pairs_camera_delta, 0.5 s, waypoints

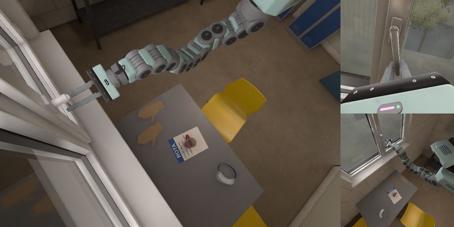R -309 -30 528, -81 54 -25, -46 -83 -30, 20. Base. Camera 2171, 19 -31 -93

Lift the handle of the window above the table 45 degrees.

position x=-20 y=-40 z=-18 rotation rx=+16.3 ry=-11.6 rz=+8.4 grip=-20 | base forward=+0 left=+0 turn_left=+0.0
